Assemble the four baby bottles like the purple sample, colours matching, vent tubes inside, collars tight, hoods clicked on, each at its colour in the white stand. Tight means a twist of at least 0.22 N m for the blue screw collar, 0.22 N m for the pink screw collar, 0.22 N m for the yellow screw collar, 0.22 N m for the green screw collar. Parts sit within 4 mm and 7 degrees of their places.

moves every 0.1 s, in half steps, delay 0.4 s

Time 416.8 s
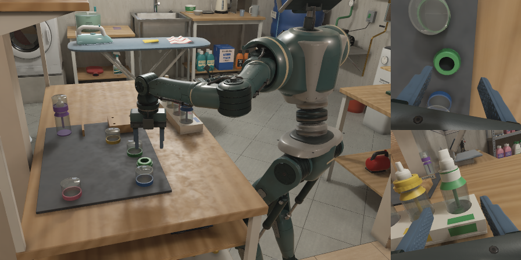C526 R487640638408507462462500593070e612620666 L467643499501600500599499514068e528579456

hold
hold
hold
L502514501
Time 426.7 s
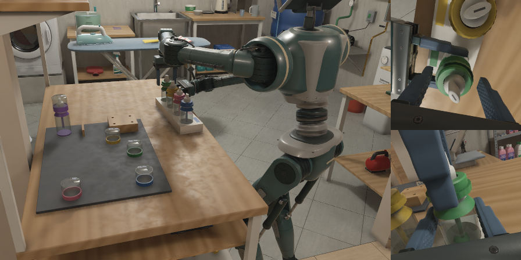C526 R469640630408507462462500592053e593619654 L473633633500600500407500462067e486576558

L502500501501386498500e500494500
L500500500500386500500
L498498499500388500500
L500500500501388498500
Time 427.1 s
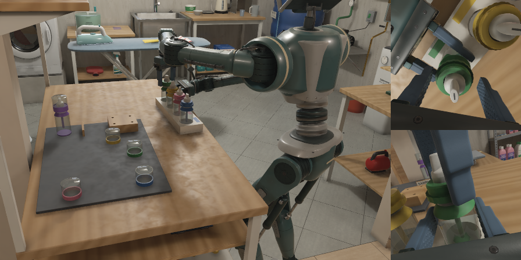C526 R469640630408507462462500592053e593619654 L472633633500600500439500421067e486576558

L500500500501386498500
L500500500500386500500
L500500500500386500500
L500500500500386500500
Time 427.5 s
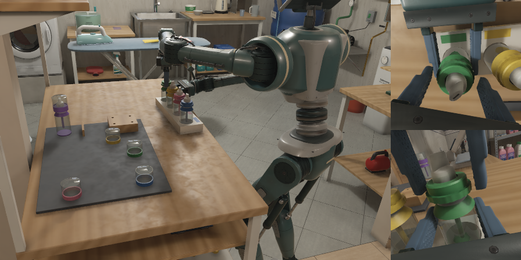C526 R469640630408507462462500592053e593619653 L473633633500600500516500401067e486575558

L500500500501388498500
L500498500501388498500
L500498500500388500500
Re499500502 L500500500500386500500e501492503
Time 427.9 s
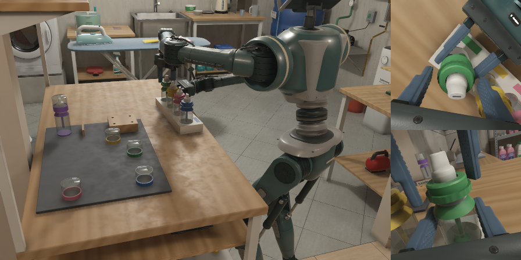C526 R469640630408507462462500592053e593619653 L473633633500600500584500445067e486575558

L500500500500388500500
L500500500501388498500
L500500500499388497500
L500500500498388499500
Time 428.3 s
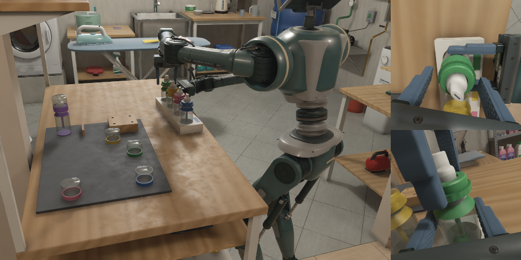C526 R469640630408507462462500592053e593619653 L473632633500600500597500524067e486576558

L500500500500386500500
L500500500500386500500
L500500500501388498500
L500500500500388500500
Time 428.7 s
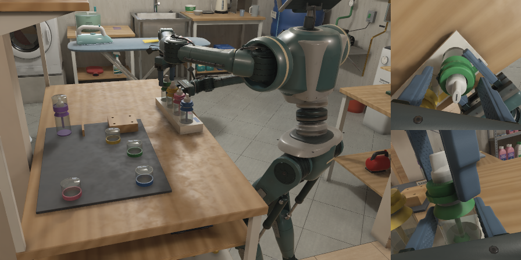C526 R469640630408507462462500592053e593619654 L472633633501600500549500587067e486575558

L500500500500386500500
L500498500501386498500
L500498500501388498500
L500500500498396499500e503492499
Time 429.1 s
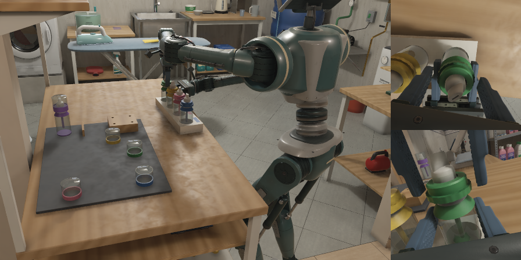C526 R469640630408507462462500592053e593619654 L473632633500600500469500595067e486575558

L500500500498434499500
L500500500500474500500
hold
L500500500500500500473
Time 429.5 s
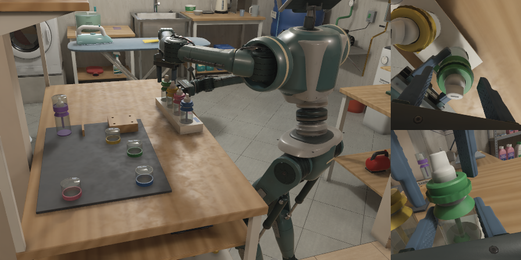C526 R469640630408507462462500592053e593619654 L473632633500600500409500542067e486574558

hold
hold
hold
L498500499500508500500
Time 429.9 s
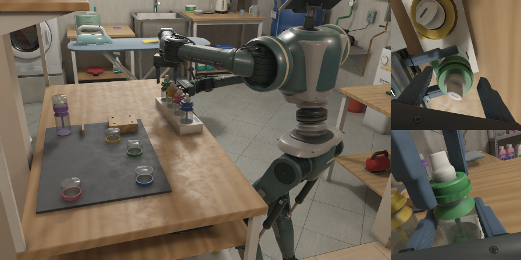C526 R469640630408507462462500592053e593619654 L473632633500600500401500513067e486573558

L498500499500546500500
L498500499500586500500
L500500500502606501500
L500500500501612503500
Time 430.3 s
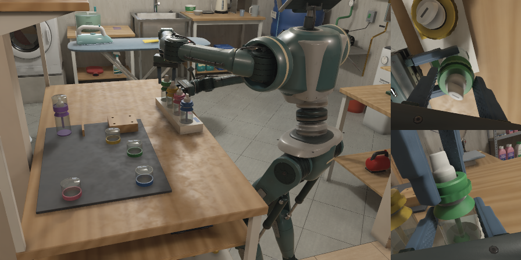C526 R469640630408507462462500592053e593619654 L473632633500600500401500513053e486573559

L500500500499612502500
L500500500499612502500
L500500500500612500500
L500500500502614501500
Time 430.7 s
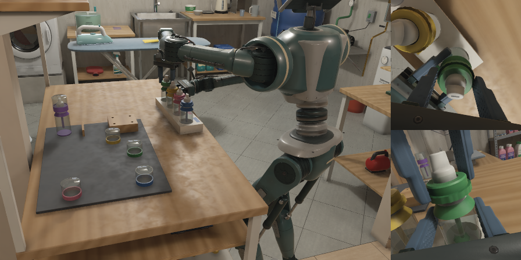C526 R469640630408507462462500592053e593619654 L473632633501600500420501561053e486574558

L500500500502612501500
L500500500502612501500
L500502500500612500500
L500502500500612500500
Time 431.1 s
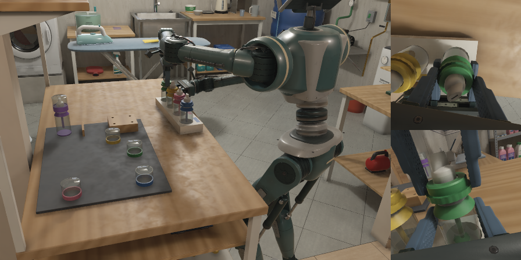C526 R469640630408507462462500592053e593619654 L473632633501600499490501599053e486575559

L500502500500612500500
L499500497500612500500
L499500497500614500500
L499500497500612500500
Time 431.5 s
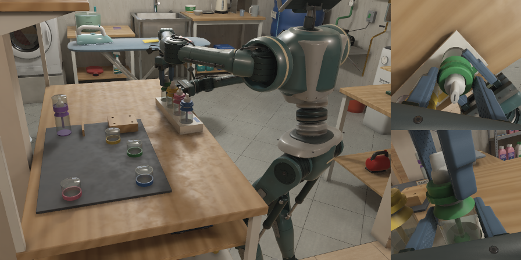C526 R469640630408507462462500592053e593619654 L473633633500600500565500576053e486575559

L498500499500610500500
L498500499500612500500
L498502499499612502500
L499502497501612503500
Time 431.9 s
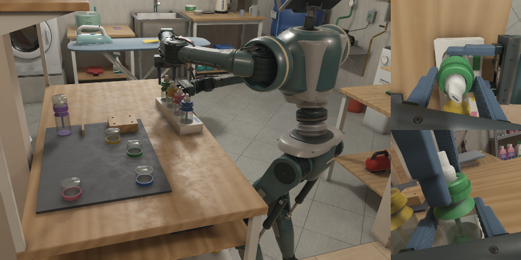C526 R469640630408507462462500592053e593619654 L473633633500600500600500503053e486576559

L497502497501612503500e498494495
L496502498499612502500
L496502498499610502500
L498502499500606500500
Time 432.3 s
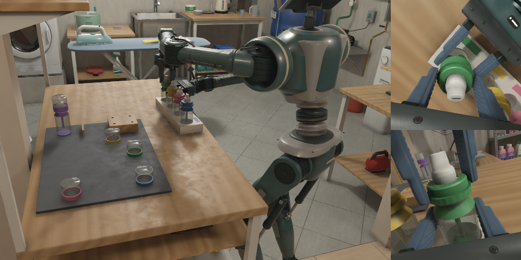C526 R468640630408507462462500592053e593619654 L473633633501600500571499430053e486576559

L498500499502568501500
hold
hold
L497500501500500500500
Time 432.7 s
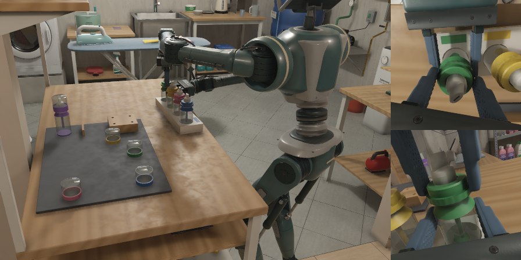C526 R468640630408507462462500592053e593618653 L473633633501600499498499400053e486575559

hold
hold
L498500499502544501500
L498502499502582501500
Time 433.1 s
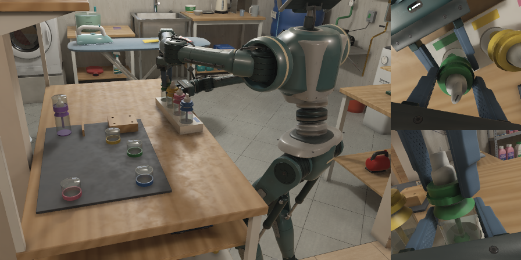C526 R468640630408507462462500592053e593618654 L473633633500600500468500405053e486576558

L498502499500566500500
R503500499 L498502499500528500500
hold
hold
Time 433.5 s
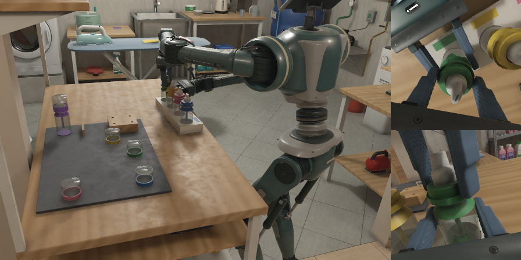C526 R468640630408507462462500593053e593618654 L473633633501600500457500410053e486576559

L501500498500518500500
L501500498500528500500
L499500497500522500500
hold
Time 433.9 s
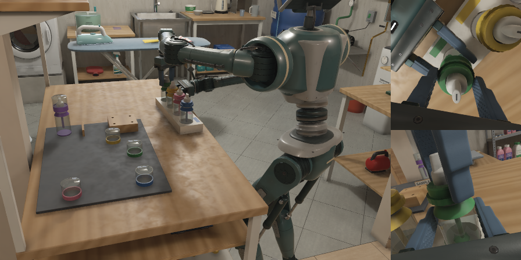C526 R468640630407507463463500593053e593619653 L473633633501600500434500425053e486576559

hold
hold
L500500500499502502500
L500500500499504502500
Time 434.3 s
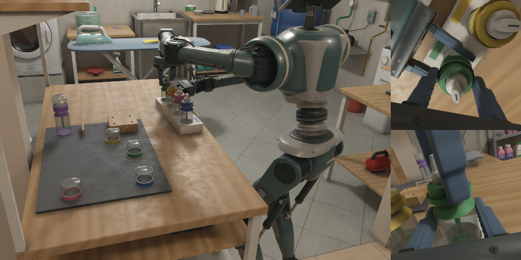C526 R469640630408507463463500593053e593619653 L473633633501600500425501434052e486576558

L498500499500506500500
L499500497498506499500
hold
L501500498499504502500
hold
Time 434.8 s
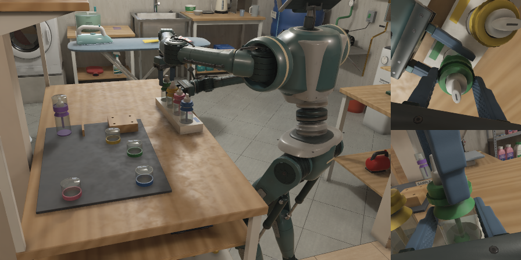C526 R468640630408507463463500593053e593619653 L473633633500600500424500435052e486576558

hold
L498500499498506499500
L498500499498508499500
R502500501500498500500 L499500497500510500500
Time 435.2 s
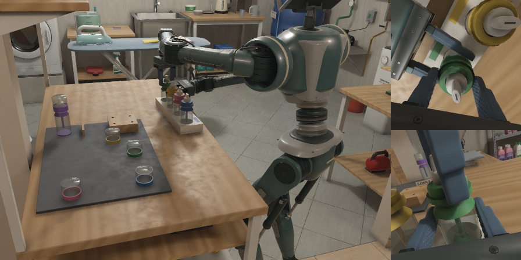C526 R468640630407507463463500593053e593619653 L473633633500600500423500436051e486576558

L501500498500510500500
hold
hold
R503500499500496500517 L501500498499504502517
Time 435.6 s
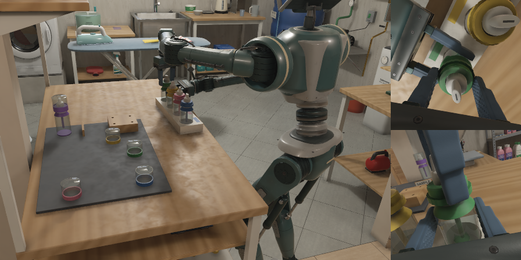C526 R468640630407507463463500593053e593619653 L473633633501600500422500438051e486576559

hold
L500500500500504500500
hold
R503500499 L500498500
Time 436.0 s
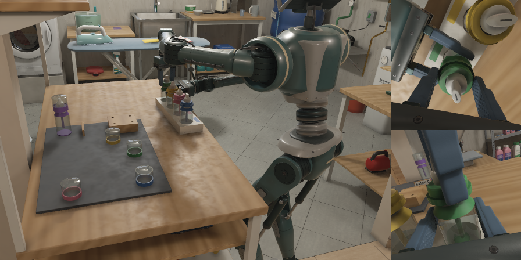C526 R468640630407507464464500593053e593619653 L473633633501600500420500440051e486576558

R519500506 L500478500
R542500514 L500454500
R568500525 L498426495500496500500
R587500531 L494412484500492500500
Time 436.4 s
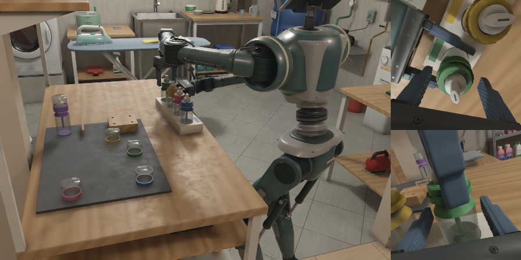C526 R469640630407507463463500593070e593619654 L473633633500600500419500441068e486576558

R597500538 L484428462500480500500
R599498532e596498546 L473462442500470500500
R590490504 L467498431499464497500
R578480471 L466516428499462497500
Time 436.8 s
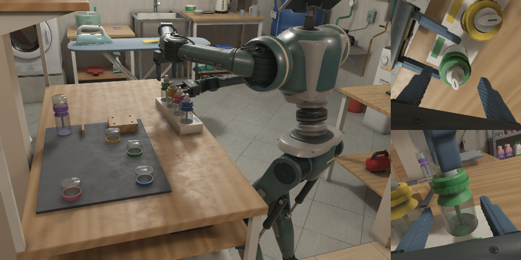C526 R477640633407507463463500593070e601620660 L472624632500600500420500441068e486572558

R560470437 L467524429500462500500
R546466415 L467526429500462500500
R536466407500498500500 L467526429500462500500
R530468415 L466526428498462499500e494502439
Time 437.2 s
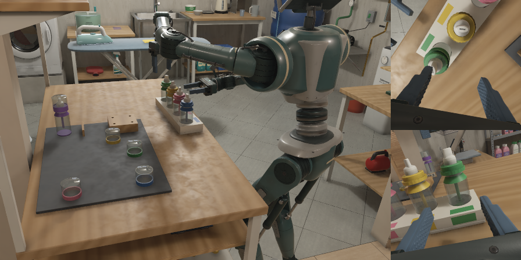C526 R497640639407507463463500593070e621620669 L467615622500600500433500426068e483568548

R523476436 L465524430500462500500e497504437
R517484455 L465522430500462500500
R508492477 L467524431500464500500
L467526431500464500500
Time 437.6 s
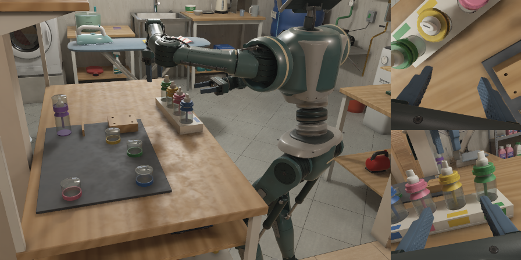C526 R509632622407507463463500593070e630621671 L460621605500600500459500409068e480571530

L467524431500462500500
L467524429498462499500
L467524429498462499500
L467524431500462500500
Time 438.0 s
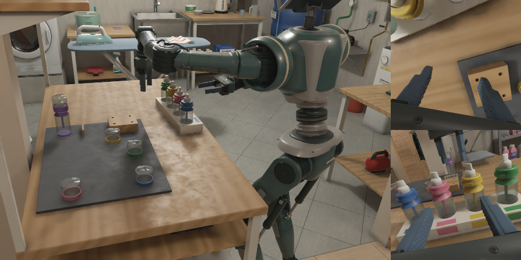C526 R512629614408507463463500593070e630622670 L454625591500600500482500402068e480573521

L467524431500464500500
L466524428500462500500
L466524428500462500500
L467524431500462500500
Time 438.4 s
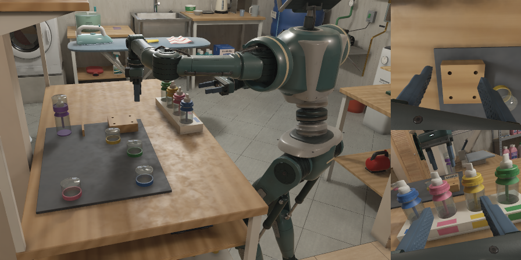C526 R512629614408507462462500593070e630622670 L447630576500600499510499400068e482575510

L467524429500462500500
L467524431500464500500
L468524434500464500500
L470522439500468500500
